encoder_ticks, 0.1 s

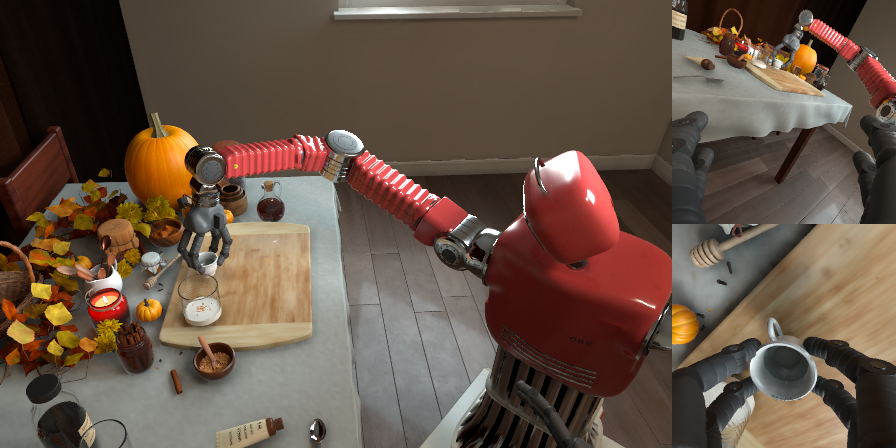R joints 16 110 9 70 -67 88 -21, 512 -682 65, 20 3 -98, -98 -10 -20, 35, tips 19 -26 146, 18 25 146, -18 25 146, -18 -27 146. L joints 50 30 -12 129 -74 67 -98, 464 38 75, 0 -100 -7, -92 -3 38, 126, tips 18 74 147, 18 -74 147, -18 -74 147, -18 74 147. Torso joints 118. Camera 993 154 805, -61 -55 -57, -67 75 0
2233,3301,2150,2848,1282,3048,1809,35,19,-26,146,18,25,146,-18,25,146,-18,-27,146,2612,2387,1915,3520,1201,2808,937,126,18,74,147,18,-74,147,-18,-74,147,-18,74,147,118

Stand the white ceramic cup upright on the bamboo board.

2234,3290,2143,2858,1274,3036,1814,20,19,-18,144,19,9,141,-17,9,141,-17,-11,141,2611,2387,1915,3521,1201,2807,937,126,18,74,147,18,-74,147,-18,-74,147,-18,74,147,118
